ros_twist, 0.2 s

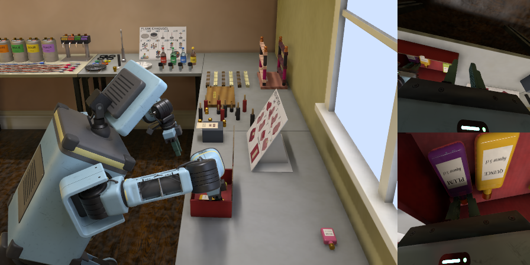R 562 -109 19, 26 -13 -96, 44 90 0, 18. L 485 175 152, 26 -13 -96, 43 90 0, 28. Base. Camera -31 -1423 1010, 33 85 -42, 93 -37 -2

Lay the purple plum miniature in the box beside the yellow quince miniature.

right_twist: {linear: {x: -0.001, y: 0.001, z: -0.018}, angular: {x: 0.00, y: 0.00, z: 0.00}}
right_gripper: {position: 0.033}
left_twist: {linear: {x: -0.001, y: 0.151, z: 0.001}, angular: {x: 0.00, y: 0.00, z: 0.00}}
left_gripper: {position: 0.028}
cmd_vel: {linear: {x: 0.000, y: 0.000}, angular: {z: 0.00}}
